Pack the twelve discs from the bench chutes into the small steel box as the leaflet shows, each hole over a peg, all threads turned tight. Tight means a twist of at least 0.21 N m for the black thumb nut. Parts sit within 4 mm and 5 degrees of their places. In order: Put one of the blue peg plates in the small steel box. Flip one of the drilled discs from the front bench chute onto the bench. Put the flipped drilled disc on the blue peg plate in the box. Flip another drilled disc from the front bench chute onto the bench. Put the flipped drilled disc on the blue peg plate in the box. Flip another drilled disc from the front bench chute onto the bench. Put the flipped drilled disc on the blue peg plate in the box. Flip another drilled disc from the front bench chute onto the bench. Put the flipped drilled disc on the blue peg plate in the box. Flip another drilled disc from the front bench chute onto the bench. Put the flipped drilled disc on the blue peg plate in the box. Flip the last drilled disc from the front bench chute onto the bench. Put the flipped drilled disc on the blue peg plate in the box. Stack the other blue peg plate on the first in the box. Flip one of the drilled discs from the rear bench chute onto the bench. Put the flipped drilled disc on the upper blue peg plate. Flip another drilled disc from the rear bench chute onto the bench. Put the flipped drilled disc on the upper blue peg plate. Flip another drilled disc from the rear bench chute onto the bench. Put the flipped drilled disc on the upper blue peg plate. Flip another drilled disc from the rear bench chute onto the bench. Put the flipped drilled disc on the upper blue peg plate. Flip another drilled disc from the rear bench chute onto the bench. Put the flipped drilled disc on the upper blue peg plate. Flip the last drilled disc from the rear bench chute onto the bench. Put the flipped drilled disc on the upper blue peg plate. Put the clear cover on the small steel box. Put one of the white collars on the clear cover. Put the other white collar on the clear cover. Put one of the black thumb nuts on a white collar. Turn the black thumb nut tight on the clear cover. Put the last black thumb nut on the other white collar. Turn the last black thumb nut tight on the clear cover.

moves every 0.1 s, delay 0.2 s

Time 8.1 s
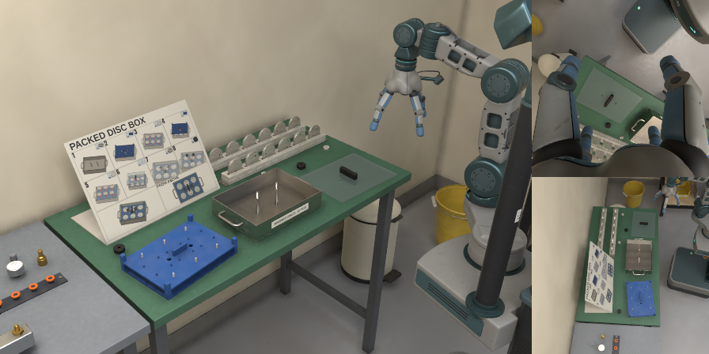C531 R598699654500600500413500451160t500407658i593500658m500593658r407500658e651651608

hold
R500497500
R500490500e500491500
R500482500e500482500
R500476500e500477500
R500475500e499478500
R500476500e499479500
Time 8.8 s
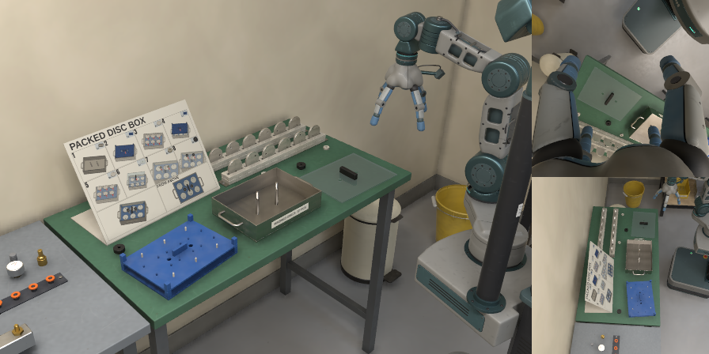C531 R598692654500600500413500451160t500407658i593500658m500593658r407500658e651645608

R500482500e501479500
R500490500e502483500
hold
hold
R500500500
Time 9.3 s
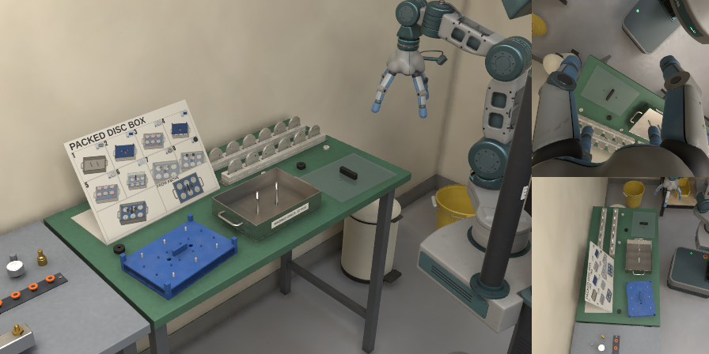C531 R598684654500600500413500451160t500407658i593500658m500593658r407500658e651636608

hold
hold
B500500503
B501500510
B502500519
B503500529
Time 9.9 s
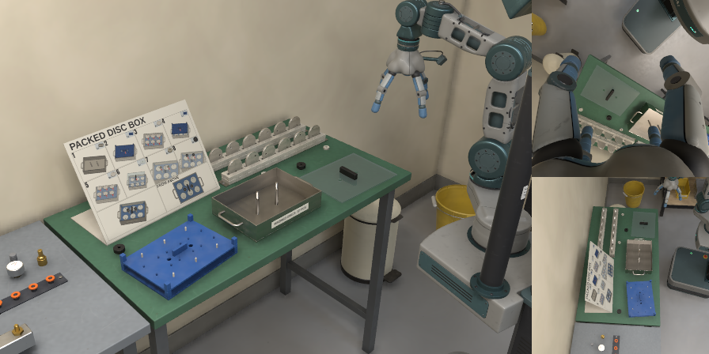C531 R597684653500600500413500451160t500407658i593500658m500593658r407500658e651636608

R499500500 B503500537
B504500545
R499500499 B505500551
B505500558
B506500564
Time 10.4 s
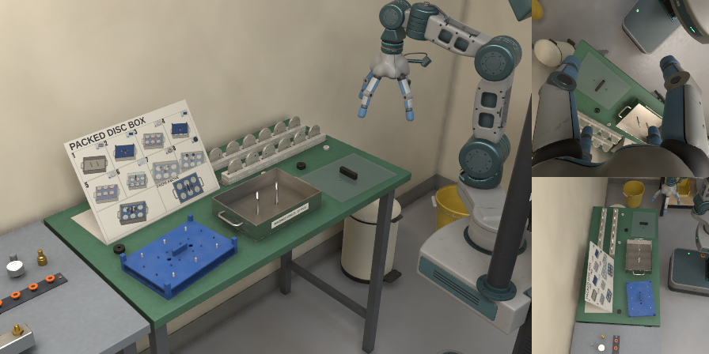C531 R583684646500600500420500440160t500407658i593500658m500593658r407500658e644636608

B506500570
B507501574
B507501577
B507501580
B508501581
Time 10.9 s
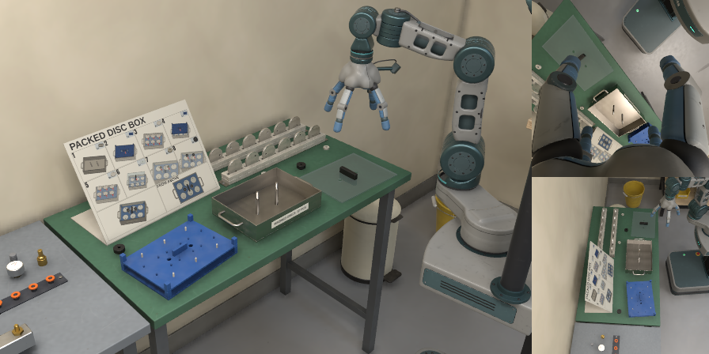C531 R559684626500600500438500421160t500407658i593500658m500593658r407500658e628636606

R500499499 B508501582
B507501581
B507501580
B507501577
B507501573
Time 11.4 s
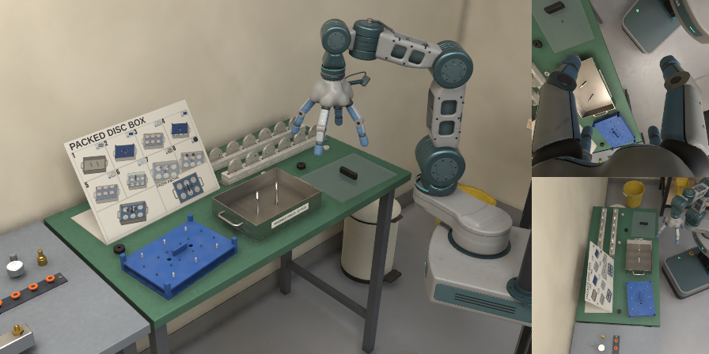C531 R537684593500600500468500405160t500407658i593500658m500593658r407500658e607636595

B507501569
B506500564
R500500501 B505500558
B504500551
B504500544
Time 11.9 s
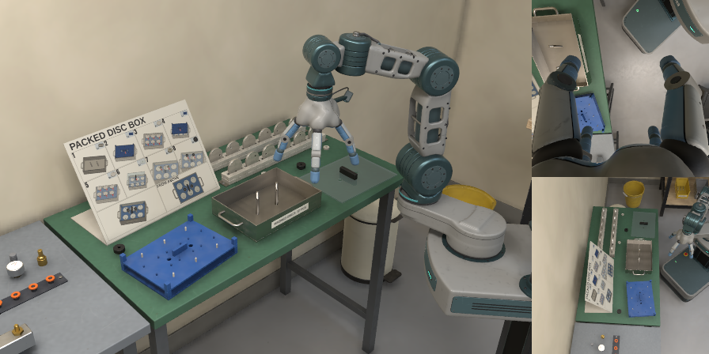C531 R529684566500600500491500400160t500407658i593500658m500593658r407500658e597636586

B503500535
B503500527
B502500519
R500500501 B501500510
B501500500
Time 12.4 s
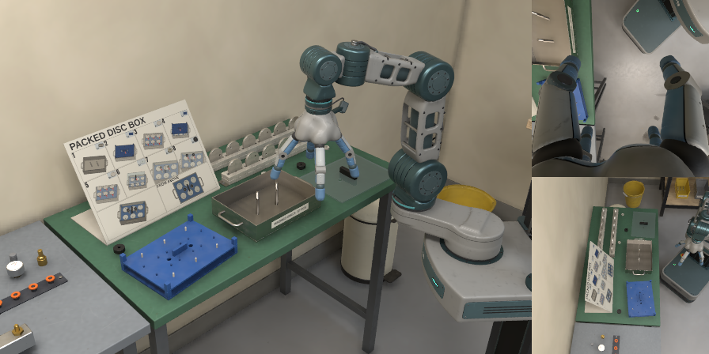C531 R527684549500600500505500400160t500407658i593500658m500593658r407500658e592636578

B506500489
B513500478
R498501501 B520500466
B526499455
B531499445
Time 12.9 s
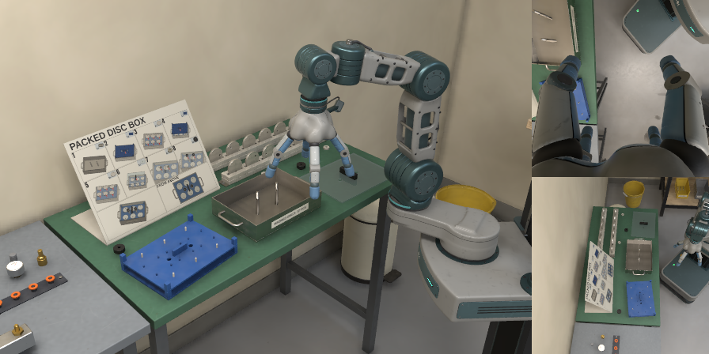C531 R523684553500600500502500400160t500407658i593500658m500593658r407500658e589636578

R499500502 B536498438
B540498432
B543497427
B546497423
B547496421
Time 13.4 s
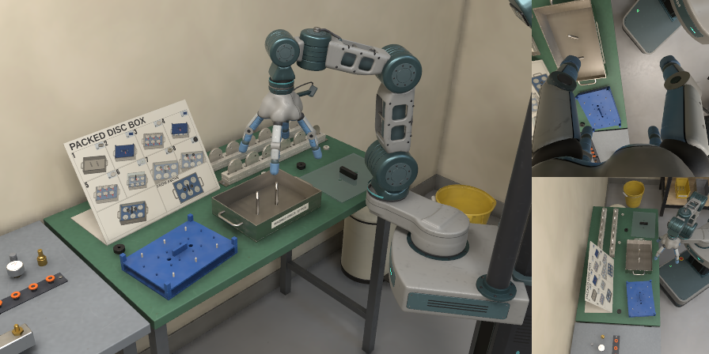C531 R506684581500600500480500402160t500407658i593500658m500593658r407500658e577636590

B547496422
B546496424
B544497428
B542497433
B538497439
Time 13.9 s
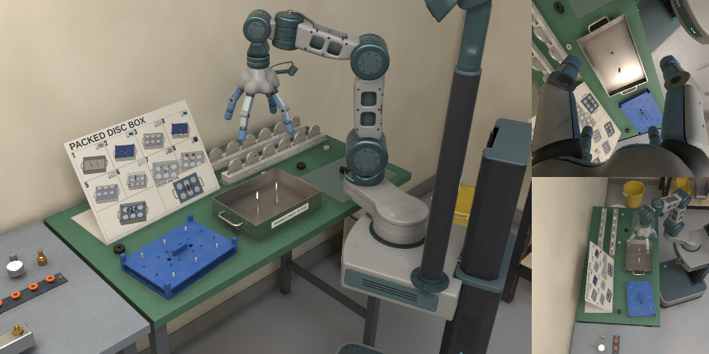C531 R493684623500600500452500412160t500407658i593500658m500593658r407500658e564636611

B533498446
B527498456
B522499466
R500500499 B515499476
B508499487
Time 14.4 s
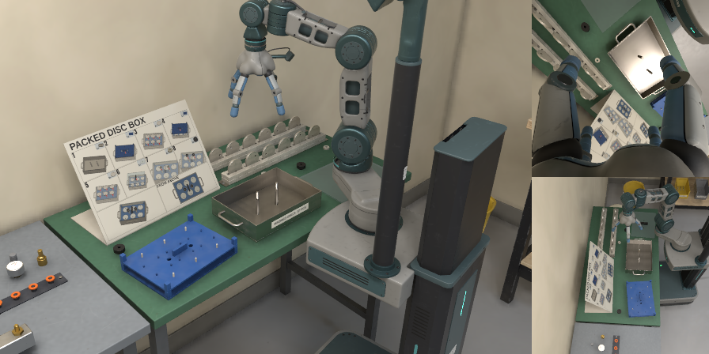C531 R492684655500600500435500424160t500407658i593500658m500593658r407500658e558636629

R500499498
R500499498
hold
hold
R501506494500504500500t500504500i496500500m500496500r504500500 B500500500
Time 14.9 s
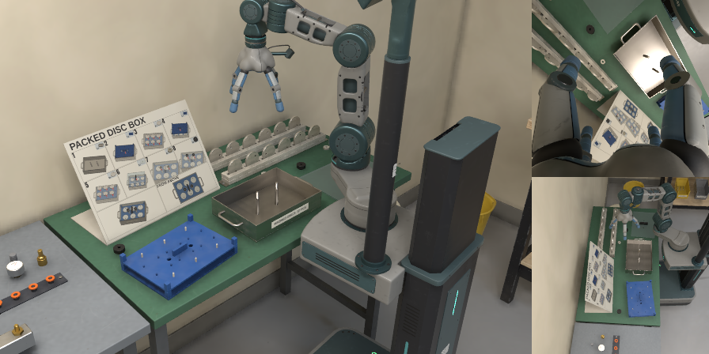C531 R492684659500600500432500426160t500407658i593500658m500593658r407500658e557636632

R502512486500509500500t500512500i488500500m500488500r512500500
R502520477500515500500t500512500
R503527471500519500500t500511499i489500499m500489499r511500499
R503533468500522500500t500511499i490500499m500490499r511500499
R504535466500522500500t500512500i489500500m500489500r511500500
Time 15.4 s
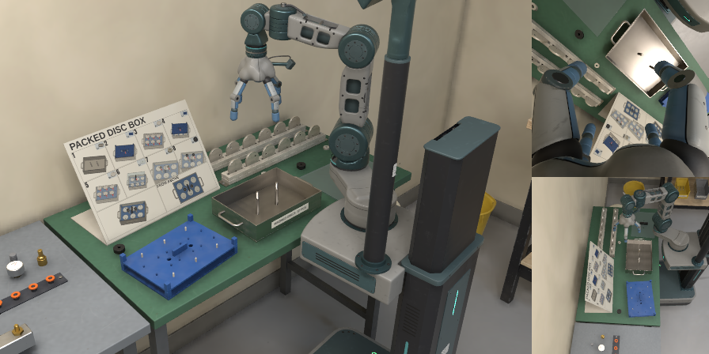C531 R493691652500600500421500438144t500419658i582500658m500582658r418500658e560636631

R504536466499522500500t500513500i488500500m500488500r512500500
R503537467499521500500t500513500i488500500m500488500r512500500
R503539469499520500500t500512500i488500500m500488500r512500500
R503540470499519500500t500512500i488500500m500488500r512500500
R503538473499518501500t500512500i488500500m500488500r512500500
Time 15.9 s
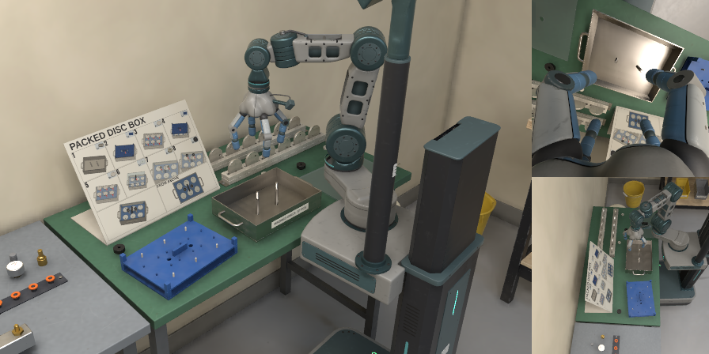C531 R495710635500600501403500474108t500438657i565500657m500565657r435500657e566636628

R503534476499516501500t500512500i488500500m500488500r512500500
R502526482499512500500t500512500i488500500m500488500r512500500
R501517488499507500500t500512500i488500500m500488500r512500500
R500509494499503500500t500512500i488500500m500488500r512500500
Rt500505500i488500500m500488500r512500500
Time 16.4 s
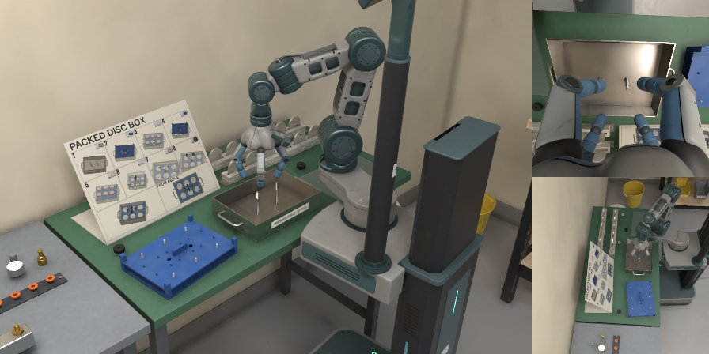C531 R496729622500600500400500503068t500459657i546500658m500546658r454500658e563637628

R501500500500500500500t500504500i495500500m500495500r505500500
Rt500502500i495500500m500495500r505500500
Rt500504499i495500498m500495498r505500498
Rt500512495i481500493m500481493r519500493
Rt500504499i493500498m500493498r506500498
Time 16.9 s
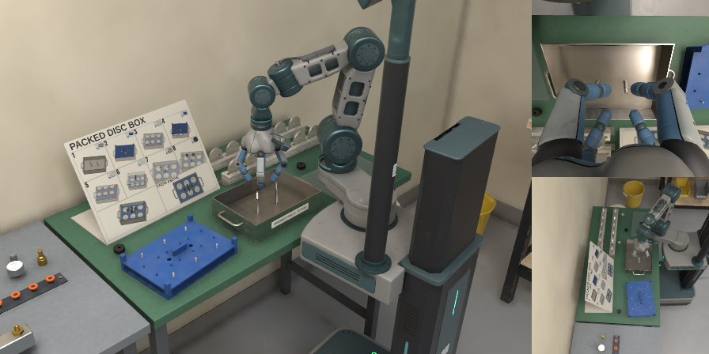C531 R496729622500600500400500504048t500467657i535500657m500535657r466500657e562637628

Rt500509497i486500495m500486495r514500495
R498500499t500493503i508500504m500508504r492500504
R492500493
R485500485500499500500
R476500475
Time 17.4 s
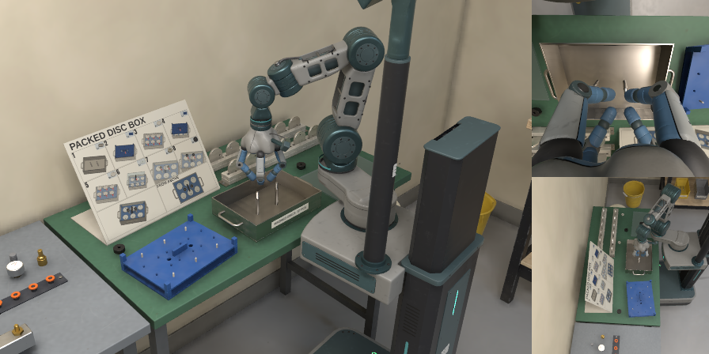C531 R495729620500600500400500504039t500470657i528500656m500528656r472500656e561637628

R468500467500498500500
R463500462500497500500
R461500460
R461500460500498501500
R461500461500497501500
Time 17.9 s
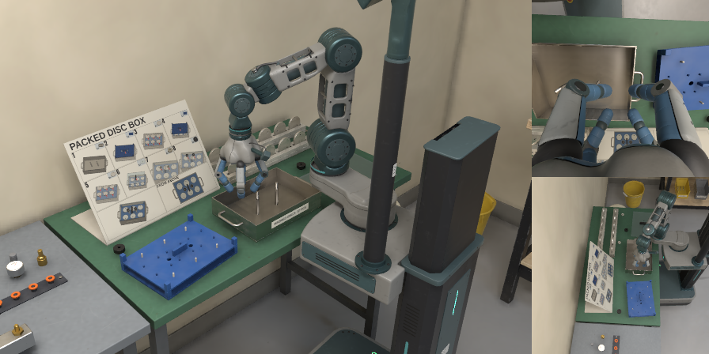C531 R478729603501600500400501500045t500468657i532500658m500532658r468500658e541636622

R461500461
R461500461499498501500
R462500461499497501500
R462500461500497501500
R463504462500498501500
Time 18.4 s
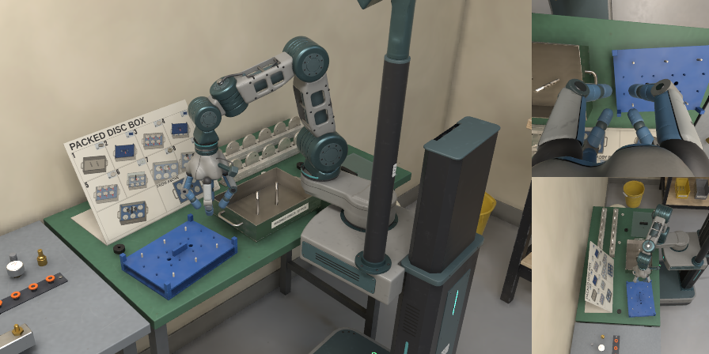C531 R460729585501600500400501497045t500468657i532500658m500532658r468500658e524637611

R466509465500498501500
R476518475e473515482
R486525485500499501500
R494525495
R497521498
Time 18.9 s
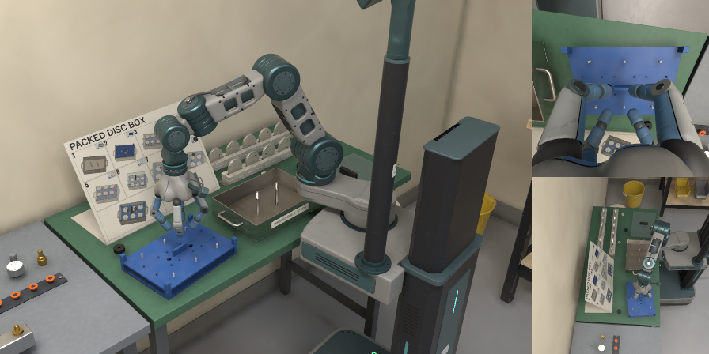C531 R443736567501600500400501493046t500468657i532500658m500532658r468500658e503645596

R500512500
R501504501
hold
R500500500
hold
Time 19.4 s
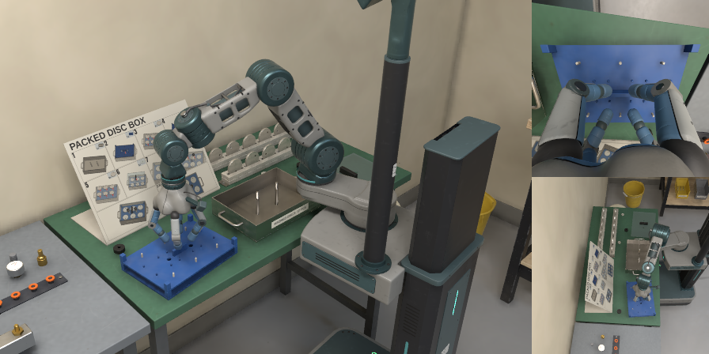C531 R442742567500600500400500493046t500468657i532500658m500532658r468500658e501647595

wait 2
R500506500t500505500i495500500m500495500r505500500
R500511500
R500514500t500505500i495500500m500495500r505500500
R501514500
R501513500t500508497i488500495m500488495r512500495
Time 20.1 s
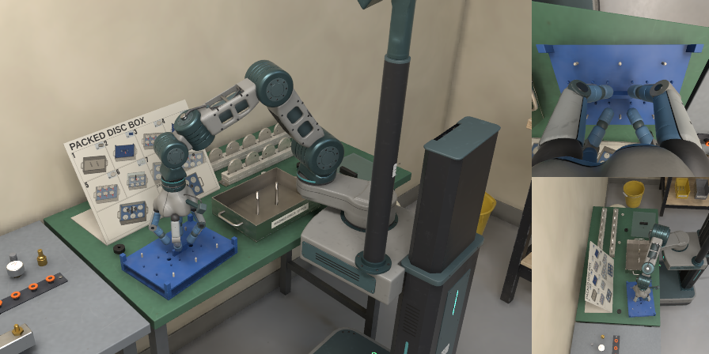C531 R442744567500600500400500493039t500471657i529500658m500529658r471500658e500648595

R500511500t500503500i497500500m500497500r503500500
Rt500509497i485500494m500485494r515500494
Rt500498501i503500501m500503501r497500501
Rt500497501i504500502m500504502r496500502
Ri507500503m500508503r492500503
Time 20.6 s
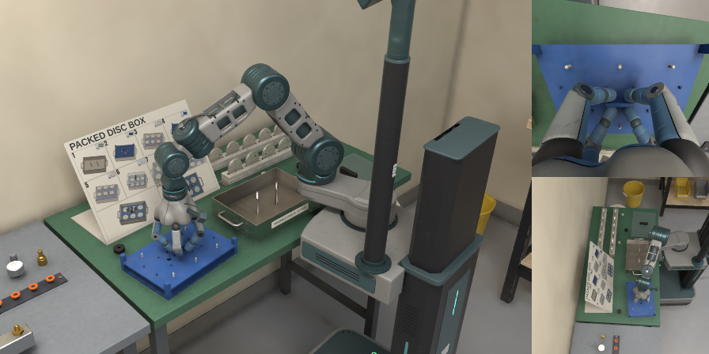C531 R442750567500600500400500493022t500479656i520500655m500520655r480500656e498649594

Rt500503501i499500502m500499502r501500502
hold
Rt500504500i495500500m500495500r505500500
Rt500505500i494500500m500495500r505500500
Rt500505500i494500500m500495500r505500500
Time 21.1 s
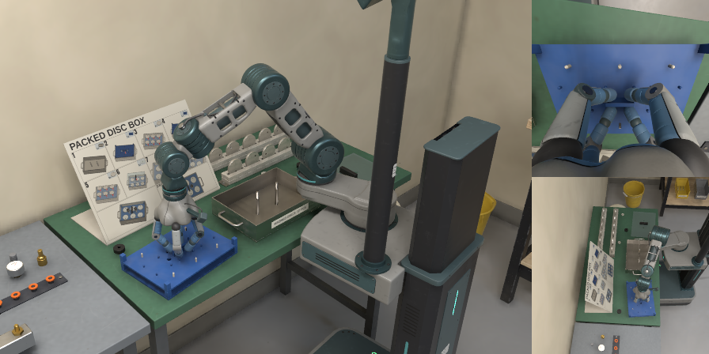C531 R442750567500600500400500493023t500479657i522500658m500521658r479500658e498649594

Rt500505500i494500500m500495500r505500500
Rt500503498i494500497m500495497r505500497
Rt500510494i483500490m500484491r516500491
R500501500t500517490i474500483m500474484r526500484
Rt500513493i479500487m500479488r521500488
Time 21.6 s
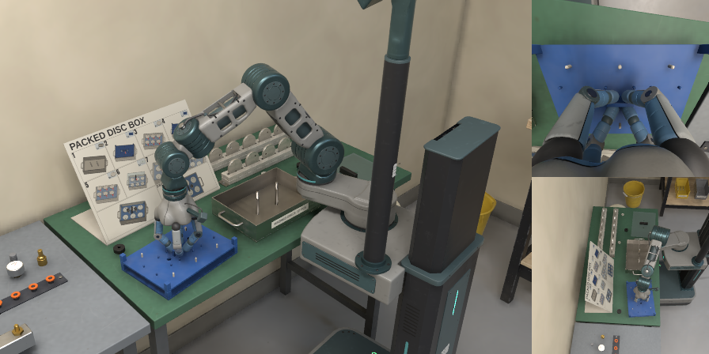C531 R442750567500600500400500493013t500484657i516500658m500516657r484500657e498649594

R500498500i481500489m500481489r519500489
R500490500t500511494r519500489
R501479501
R504466504
R508458508499500500500t500512494i479500488m500479488r521500488
R518465519499501500500t500514492i477500485m500477485r523500485
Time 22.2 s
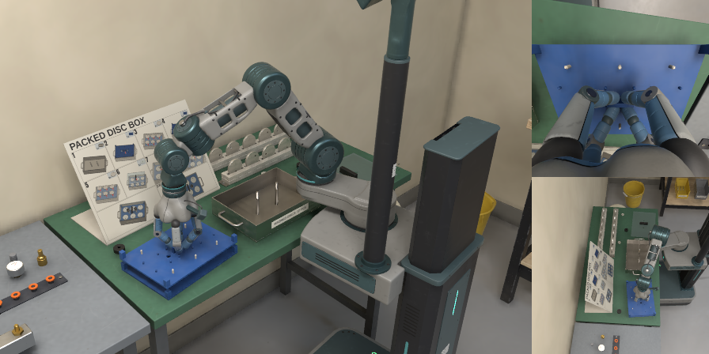C531 R442745567500600500400500493011t500485656i515500657m500515657r485500657e502647596

R529478530500502500500t500516491i474500483m500474483r526500483
R536489537t500517490i473500482m500473482r527500482
R537496539500502499500
R537499539500502499500
R538500539500502499500
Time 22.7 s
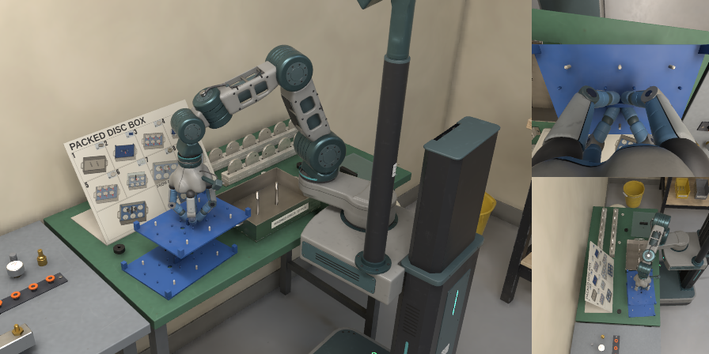C531 R453732578499600499400499494010t500485656i515500657m500515656r485500656e515640606

R538499539500502499500
R538499539500502499500
R537499538501502499500
R538500538501503500500
R538500539
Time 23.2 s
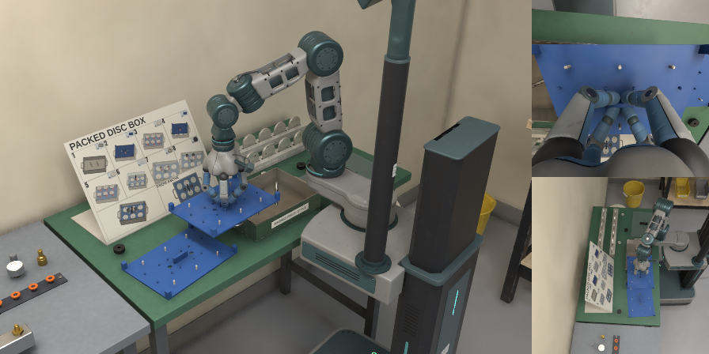C531 R473732599499600499400499498010t500486656i514500657m500515656r485500656e536636619

R537499539500502499500
R535499537500502499500
R532500533500502499500e533501511
R525501525e523500509
R516502516500501499500e513499506
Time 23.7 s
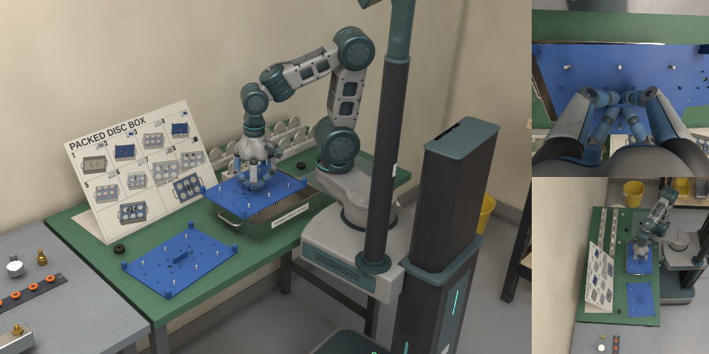C531 R493732619499600499400499502010t500486656i514500657m500515656r485500656e558636628

R506501507
hold
R500499500
hold
hold
